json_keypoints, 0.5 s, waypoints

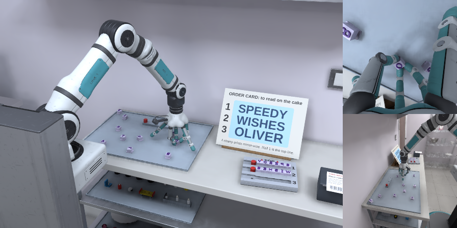R 587 -201 22, 0 0 -100, 98 -21 0, 21, tips 0 -18 147, 111 -36 131, 11 15 147, -11 15 147, -109 -35 133. Base. Camera -716 -707 860, 83 34 -45, 37 -93 -2
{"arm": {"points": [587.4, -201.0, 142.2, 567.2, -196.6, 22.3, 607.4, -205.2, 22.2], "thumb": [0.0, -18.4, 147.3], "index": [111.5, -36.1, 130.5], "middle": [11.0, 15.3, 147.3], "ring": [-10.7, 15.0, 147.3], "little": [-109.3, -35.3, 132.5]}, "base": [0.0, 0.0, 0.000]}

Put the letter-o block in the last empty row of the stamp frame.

{"arm": {"points": [586.5, -201.9, 153.0, 574.9, -199.4, 33.1, 597.7, -204.3, 33.0], "thumb": [0.0, -4.1, 138.3], "index": [101.9, -32.8, 138.8], "middle": [3.6, 5.0, 140.2], "ring": [-3.7, 3.4, 139.3], "little": [-101.5, -33.3, 138.7]}, "base": [-0.1, -0.1, -0.001]}
